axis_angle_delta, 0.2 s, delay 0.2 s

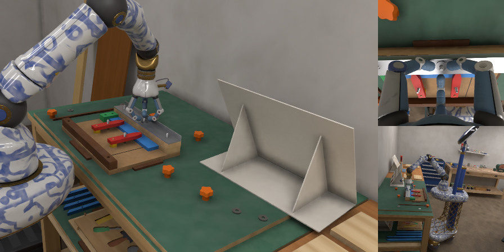R 535 129 78, -1 0 -100, -53 -85 0, 26, tips 0 -21 132, 19 10 133, -18 10 132. Base. Camera -133 -915 593, 59 71 -39, 79 -61 8

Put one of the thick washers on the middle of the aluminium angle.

position: 0.0 0.0 0.0; rotation: -0.65 0.75 -0.13 0.1; gripper: 3.4; thumb: 0.0 -0.5 0.1; index: 0.2 0.1 0.0; middle: -0.2 0.2 0.0
